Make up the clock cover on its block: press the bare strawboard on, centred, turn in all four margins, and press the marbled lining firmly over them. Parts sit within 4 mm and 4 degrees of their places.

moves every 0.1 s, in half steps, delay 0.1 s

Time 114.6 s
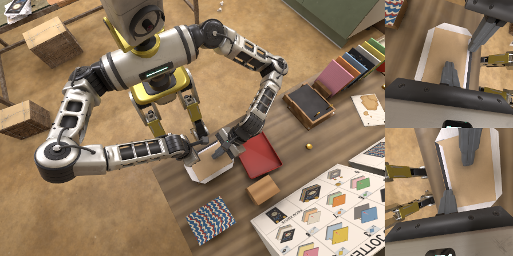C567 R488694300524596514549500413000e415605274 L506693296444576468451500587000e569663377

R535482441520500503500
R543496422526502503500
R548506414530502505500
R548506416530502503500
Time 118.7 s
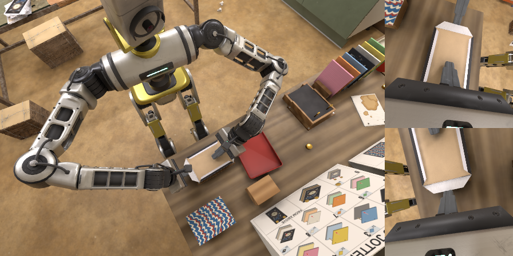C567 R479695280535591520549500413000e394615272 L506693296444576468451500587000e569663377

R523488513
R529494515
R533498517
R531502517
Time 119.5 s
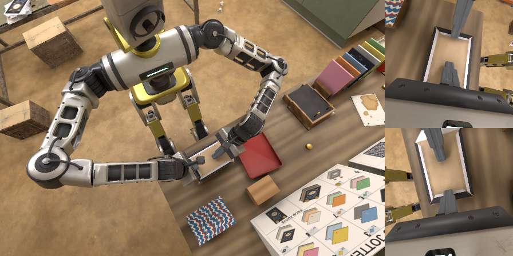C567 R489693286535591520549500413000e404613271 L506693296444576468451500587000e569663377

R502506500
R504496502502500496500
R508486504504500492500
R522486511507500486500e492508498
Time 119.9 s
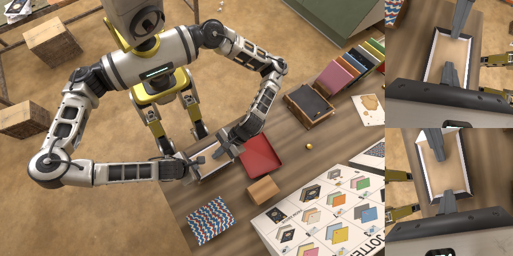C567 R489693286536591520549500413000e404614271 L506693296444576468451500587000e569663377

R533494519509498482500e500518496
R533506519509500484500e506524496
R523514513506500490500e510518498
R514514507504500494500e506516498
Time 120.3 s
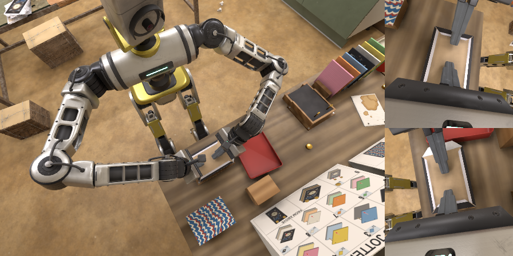C567 R495692290545585525549500413000e404617271 L506693296444576468451500587000e569662377

R506514502e502512498 L500506502502500498500
L510492506504500492500
L525480515509500486500
L541484522513500479500
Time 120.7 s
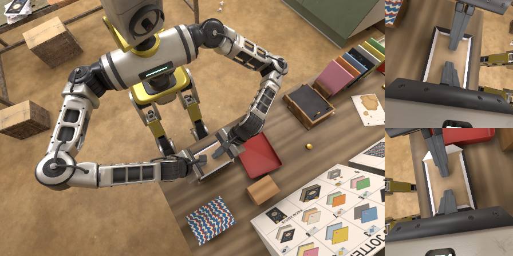C567 R496693291548584527549500413000e404619271 L507693296445578469451500587000e569662377

L553500528517500471500
L559508531517500469500
L561508533517500469500
L559510533519500467500
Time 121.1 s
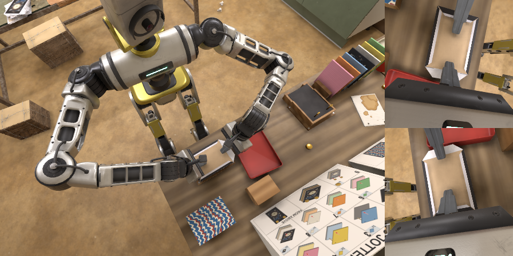C567 R496693291548584527549500413000e404619271 L517691302461589478451500587000e572656376

L553510530519500469500
L531516517517500471500
L510522504515500475500
L496522496511500480500
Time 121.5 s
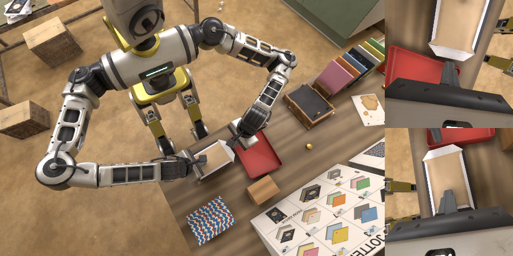C567 R496693291548584527549500413000e404619271 L527694308483598490451500587000e573653375

L494518496
L494510496496500508500
L492502496489500524500
L492494496483500529500
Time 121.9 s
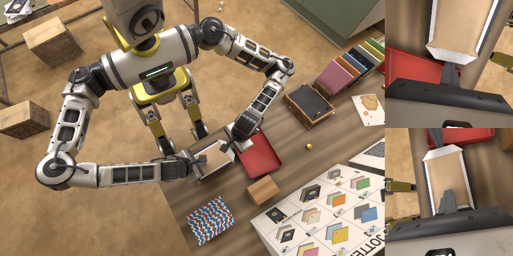C567 R496693291548584527549500413000e404619271 L526697307489599493451500587000e571655371

L492490494483500531500
L490484494485502525500
L486482491489502520500
L482484489494500510500
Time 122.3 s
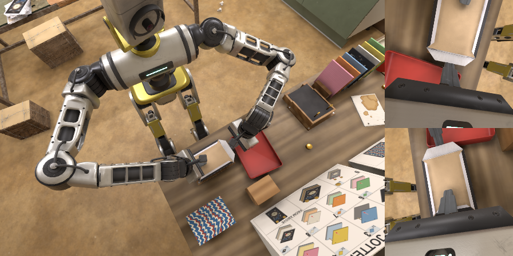C567 R496693291548584527549500413000e404619271 L525695306469593482451500587000e573654380

L479488485
L471494483
L467500481
L471502483
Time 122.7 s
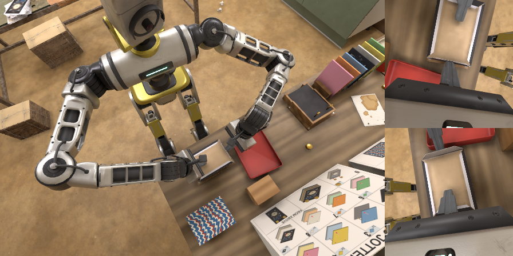C567 R496693291548584527549500413000e404619271 L520692304465591480451501587000e572656377

L477504485
L486508491
L494512496
hold
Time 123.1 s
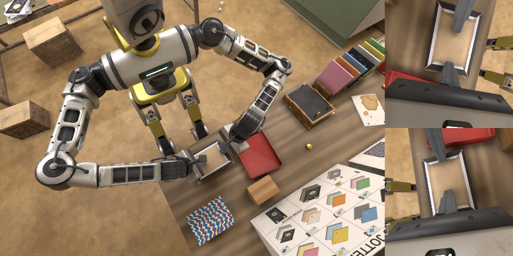C567 R496693291548584527549500413000e404619271 L514693301465591480451500587000e570658372

L500508500
hold
hold
R500476498498500500538 L500488498
R498446492496498498500 L498466498500500502500
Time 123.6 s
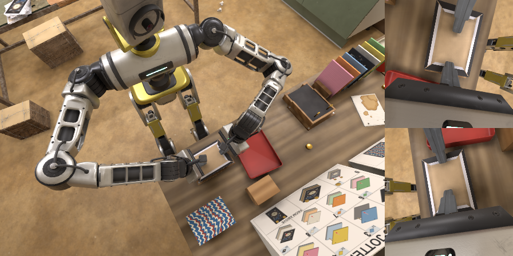C567 R496693291548584527549500413000e404619271 L514693301465591480451501587000e570658372

R491444478487496487500 L496450498498500506500e510480494
R481470465479494481500 L494450498496500510500
R480490455473494477500 L492456496493500512500
R480500453473494475500e452498506 L492462496493500512500
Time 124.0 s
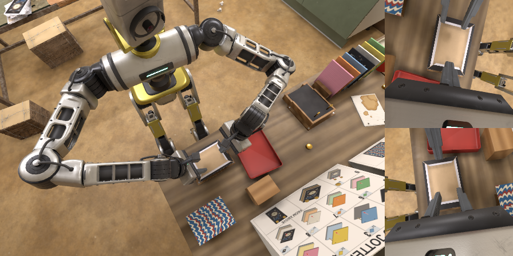C567 R494684285555581519551485415038e397615271 L513684300461589478451500587000e572655371

R478506455473492477500e452508506 L496478498496500508500
R478506455473492477500e450512508
R478506457473494475500 L500500500
R478504457473494475500
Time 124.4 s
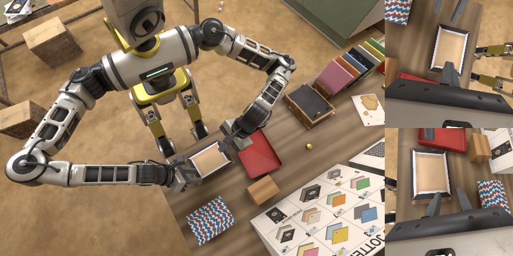C567 R489685275568573507551459424038e387616273 L513680300457587475451500587000e572654372

R478502457473492477500
R478504457473492477500
R480504457473492475500
R480502459475494475500
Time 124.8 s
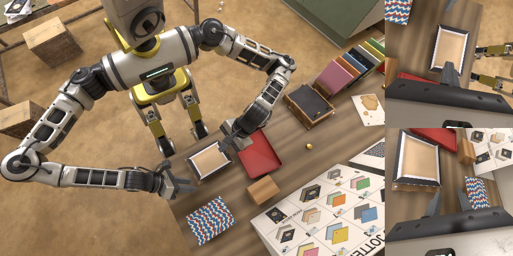C567 R485686266580560497545437437038e377621275 L513680300457587475451500587000e572654372

R480502459475494477500
R480502461475494479500
R478504461475494479500
R480500463475492479500
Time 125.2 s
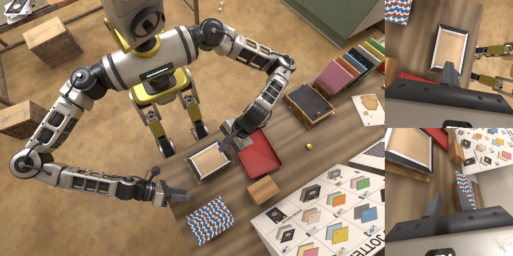C567 R481686258589544492535420452038e367635280 L513680300457587475451500587000e572654372

R480502463473492477500e478590545
R478500461473492475500e488584546
R478500461471492475500e500586546
R478500459471494475500e512588547
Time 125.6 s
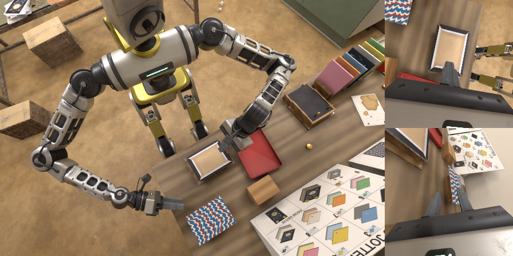C567 R476686250596527490523408470038e362655289 L513680300457587475451500587000e572654372

R478500461473494477500e522580543
R479496465475494477500e536580542
R483498473481496483500e540572538
R491504486e527542523
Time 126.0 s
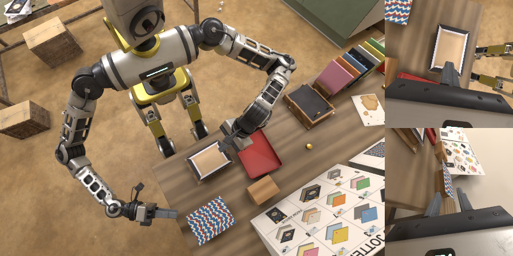C567 R471686242599509491508401489038e366672298 L513680300457587475451500587000e572654372

hold
hold
hold
R500498500
hold
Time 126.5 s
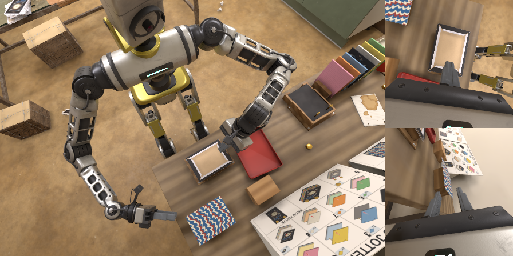C567 R470686241599507491507401491038e370677301 L513680300457587475451500587000e572654372

hold
hold
R518502499
R534502495500498498500e536518496
R542502496e542520494
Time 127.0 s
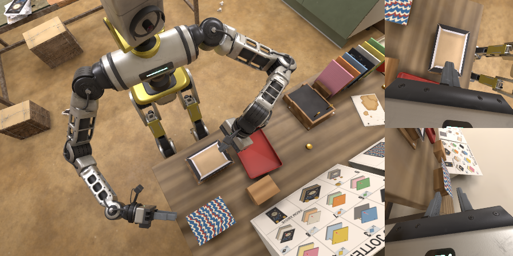C567 R471686241599508491507401491038e371678301 L513680300457587475451500587000e572654372

R540502498
R534500497
R526500497
R516500499
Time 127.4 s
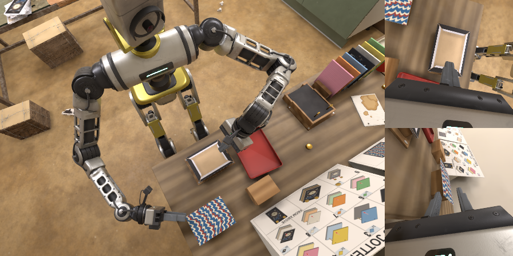C567 R480687240599507492506401491038e378680299 L513680300457587475451500587000e572654372

R508500498
R504500500
R502500500
hold
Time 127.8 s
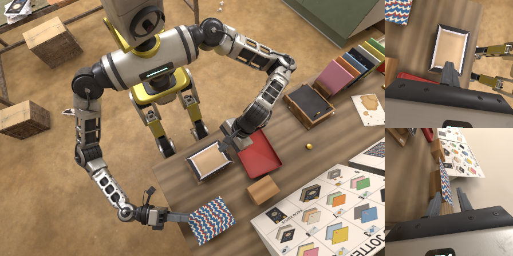C567 R482687240599507492506401491038e380680298 L513680300457587475451500587000e572654372

hold
R500500500500500500462
hold
hold
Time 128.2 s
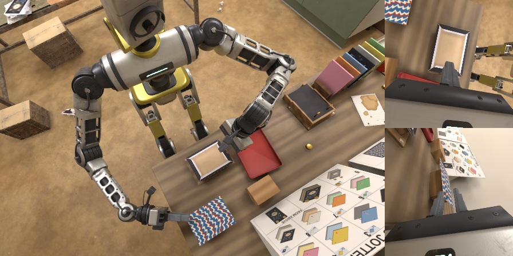C567 R482687240599507492506401491008e380681298 L513680300457587475451500587000e572654372

hold
R500490506498500500500
R499470514
R498468540494500502500
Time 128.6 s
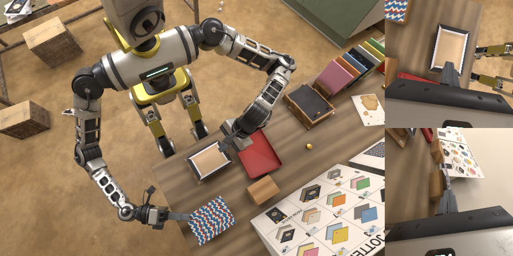C567 R482685241599506492506401491000e380680298 L513680300457587475451500587000e572654372

R497482574488500503500
R498498598484500503500
R498502602486500501500e454508548
R498506598490500500500e462510550
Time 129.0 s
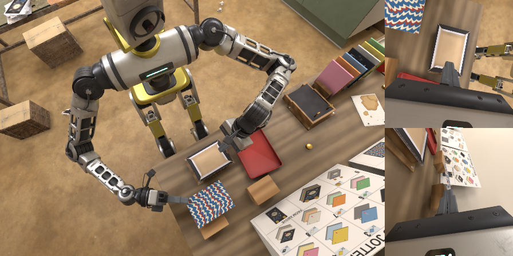C567 R482682257599508491508400500000e370679303 L513680300457587475451500587000e572654372

R498510594492500500500e464506545
R498514592e466500537
R498514588e469496531
R499514580
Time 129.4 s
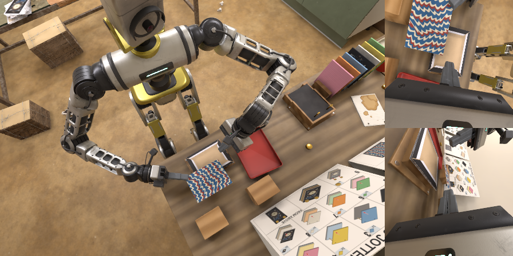C567 R481684277599508490508400505000e362680312 L513680300457587475451500587000e572654372

R497512566
R498508542
R501502518
R502500506
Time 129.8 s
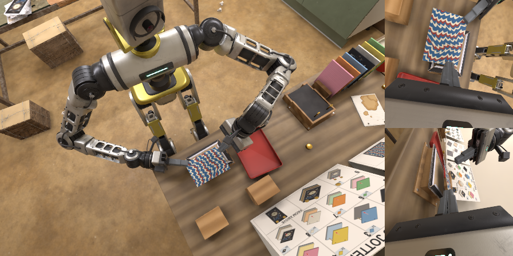C567 R481686289599508490508400505000e358679316 L513680300457587475451500587000e572654372

R500500500
hold
hold
hold
R504498510498498504500e497484480 L502518502
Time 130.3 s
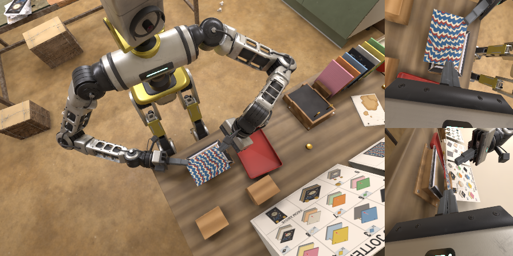C567 R481686289599508491508400505000e358679316 L513680300457587475451500587000e572654372

R509496522496498508500e497482476 L506536504
R509500526e502498494 L508544506
R507508524500500502500e505514514 L508544506
R505514518e505514514 L506534504
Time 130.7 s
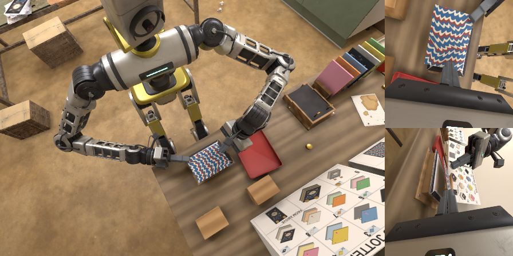C567 R482686292599511491511401507000e358677314 L514686300457587475451500587000e572656375

R506512510e504506504
R502512506e502500498
R500508502e500496496
R500506500e498496494 L500504500
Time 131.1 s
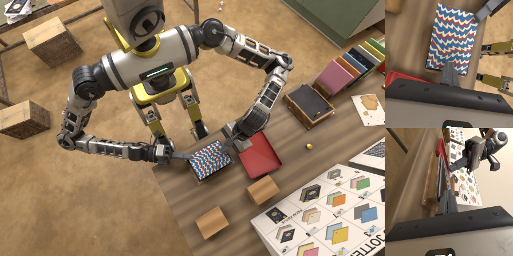C567 R483688295599511491512401506000e358679316 L514690301457587475451500587000e572657377

R500504500 L500512500
L500514500
L500510500
L500506500
